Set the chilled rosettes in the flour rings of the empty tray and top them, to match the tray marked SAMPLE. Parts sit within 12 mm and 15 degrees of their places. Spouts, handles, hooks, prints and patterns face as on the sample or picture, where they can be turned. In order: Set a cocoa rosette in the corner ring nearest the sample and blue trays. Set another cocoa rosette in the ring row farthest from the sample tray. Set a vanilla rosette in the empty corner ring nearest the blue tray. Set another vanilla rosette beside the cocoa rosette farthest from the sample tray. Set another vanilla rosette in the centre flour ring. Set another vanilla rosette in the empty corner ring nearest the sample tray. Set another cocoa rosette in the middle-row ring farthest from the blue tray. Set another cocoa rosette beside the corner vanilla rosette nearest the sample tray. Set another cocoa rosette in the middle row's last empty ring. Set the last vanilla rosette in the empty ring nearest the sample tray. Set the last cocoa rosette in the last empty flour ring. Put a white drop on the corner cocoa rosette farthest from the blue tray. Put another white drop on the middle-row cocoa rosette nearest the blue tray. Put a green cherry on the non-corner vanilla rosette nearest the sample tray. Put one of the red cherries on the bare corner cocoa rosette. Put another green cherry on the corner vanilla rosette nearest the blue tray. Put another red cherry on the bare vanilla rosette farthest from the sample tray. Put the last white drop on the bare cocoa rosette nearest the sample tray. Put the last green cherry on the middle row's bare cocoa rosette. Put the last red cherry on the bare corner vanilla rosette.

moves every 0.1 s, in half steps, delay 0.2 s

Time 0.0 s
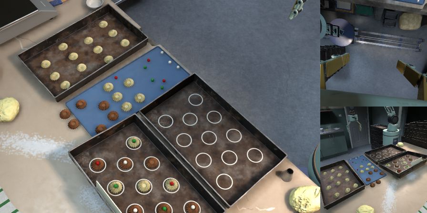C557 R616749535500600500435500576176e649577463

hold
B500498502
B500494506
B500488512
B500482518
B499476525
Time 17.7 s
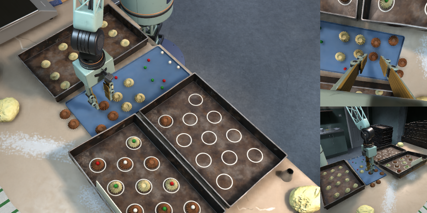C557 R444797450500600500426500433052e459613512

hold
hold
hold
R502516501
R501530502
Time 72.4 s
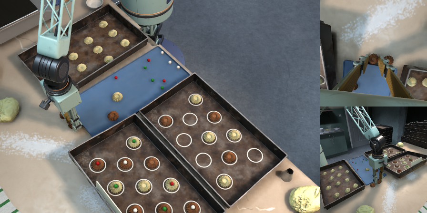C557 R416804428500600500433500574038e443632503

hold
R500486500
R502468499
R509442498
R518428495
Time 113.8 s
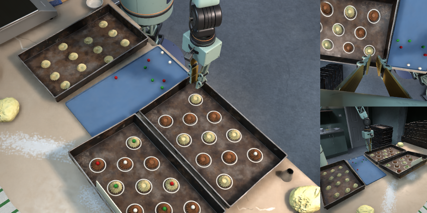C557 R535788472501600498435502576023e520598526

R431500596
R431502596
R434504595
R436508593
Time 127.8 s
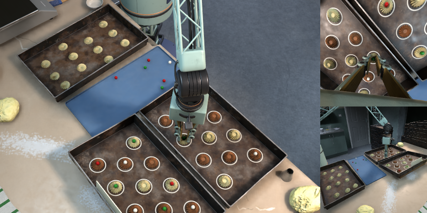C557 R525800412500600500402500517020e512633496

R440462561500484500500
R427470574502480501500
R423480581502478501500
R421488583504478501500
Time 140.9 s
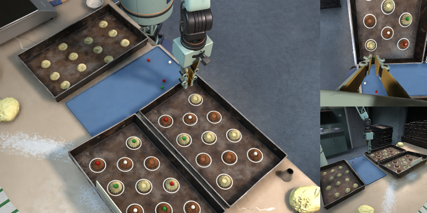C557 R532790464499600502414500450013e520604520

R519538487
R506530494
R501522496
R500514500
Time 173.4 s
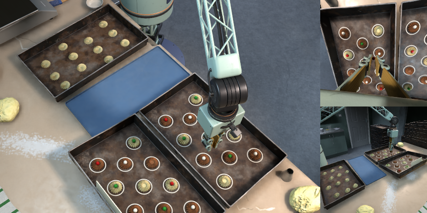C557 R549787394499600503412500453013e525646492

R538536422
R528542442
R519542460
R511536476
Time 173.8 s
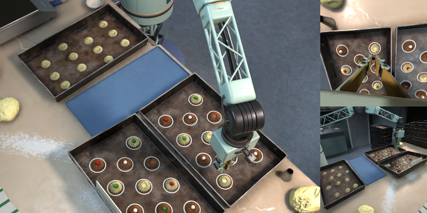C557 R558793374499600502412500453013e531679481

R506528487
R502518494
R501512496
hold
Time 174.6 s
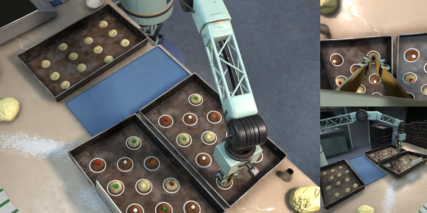C557 R560800370500600500412500453013e531687480

R500500500500500500507
hold
hold
hold
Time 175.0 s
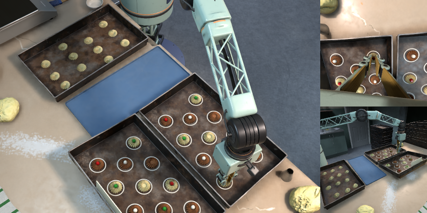C557 R560800370500600500412500453013e531686480

hold
hold
R500486500
R500468500
R500444500
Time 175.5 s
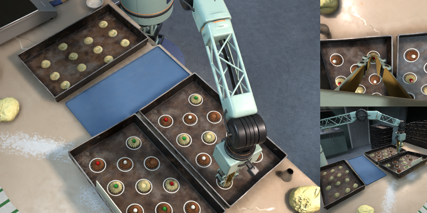C557 R560800370500600500412500453020e531686480

R499430502500500500540
R498416508502500501540
R495404517502500501540
R491414535502500501540
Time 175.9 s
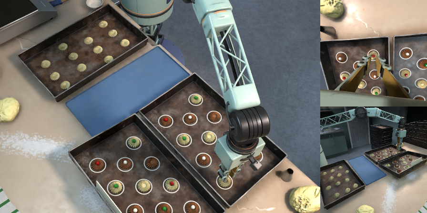C557 R560786370500600499412500453021e531676482

R486428552502500501540
R482442566502500501540
R479446575502500501540
R476448587502500501540
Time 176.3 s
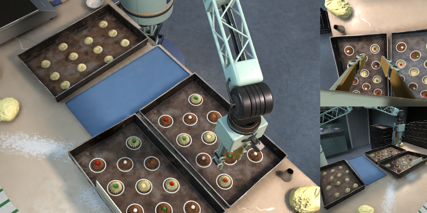C557 R558771379500600499412500453074e529652490

R474454592502500501540
R473460594504500501540
R474466592506500502540
R477470583506500502540
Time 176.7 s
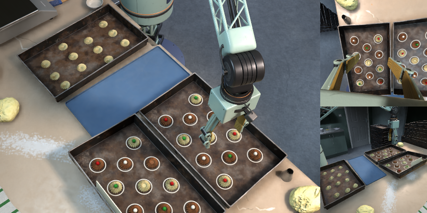C557 R553762396500600498412499453125e526632500

R481476569504500501530
R486484552
R491490535
R497494518
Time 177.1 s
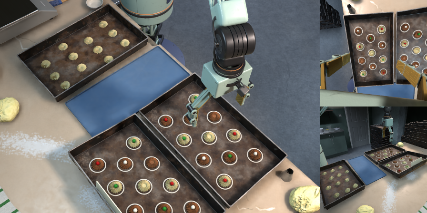C557 R549756412500600497412499453176e523614512

R498498508
hold
hold
hold
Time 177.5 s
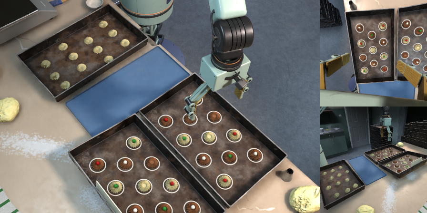C557 R548755416500600499412499453176e522610515

hold
hold
hold
hold
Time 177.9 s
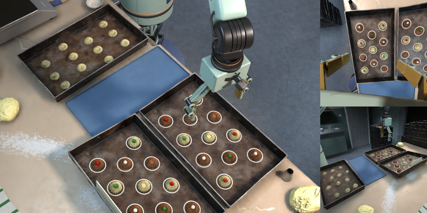C557 R548755415500600499412500453176e522611514

hold
hold
hold
hold
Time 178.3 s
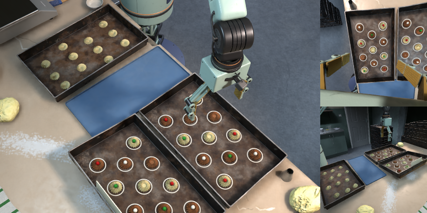C557 R548755415500600500412500453176e522611514

hold
hold
hold
hold
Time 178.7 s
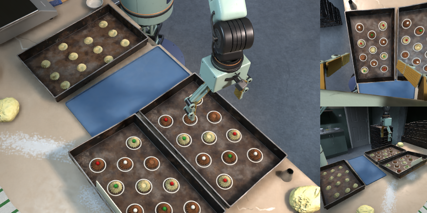C557 R548755415500600500412500453176e522611514

done
